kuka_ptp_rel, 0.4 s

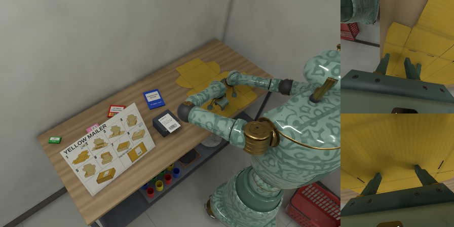R joints 54 6 -60 58 51 -77 59, 601 -60 818, 39 6 -92, -16 99 0, 91. L joints 81 31 -101 99 95 -65 10, 452 60 895, 6 -31 -95, 98 20 0, 41. Torso joints 375. Base. Camera -220 761 2057, 52 -29 -80, -46 -89 1

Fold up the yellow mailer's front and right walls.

R: PTP_REL {A1 -5.90, A2 8.67, A3 0.31, A4 16.60, A5 0.23, A6 -6.11, A7 6.57}
R: GRIP(91.0)
L: PTP_REL {A1 0.00, A2 0.03, A3 0.02, A4 -0.04, A5 0.06, A6 0.01, A7 -0.09}
